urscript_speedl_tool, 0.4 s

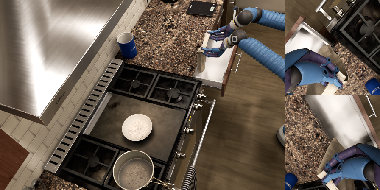R 231 1177 1327, -97 15 21, 15 99 -1, 0, tips 14 36 144, 25 46 143, 6 48 144, -10 43 138. L 171 1182 1192, -88 14 44, -13 -99 6, 0, tips 14 -36 143, 25 -48 143, 6 -49 143, -11 -44 138. Camera 2310, -14 79 60, 99 17 0

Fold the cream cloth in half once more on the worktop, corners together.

speedl(in_tool([0.001, 0.068, 0.034, 0.06, -0.01, -0.01]), a=5) # right
rq_move(255) # right
set_thumb([0.000, 0.000, 0.000]) # right
set_index([0.000, 0.000, 0.000]) # right
set_middle([0.000, 0.000, 0.000]) # right
set_ring([0.000, 0.000, 0.000]) # right
speedl(in_tool([0.001, -0.069, 0.033, -0.05, 0.00, 0.00]), a=5) # left
rq_move(254) # left
set_thumb([-0.002, 0.032, 0.010]) # left
set_index([0.002, -0.014, 0.010]) # left
set_middle([0.001, -0.005, 0.005]) # left
set_ring([0.000, 0.000, 0.000]) # left
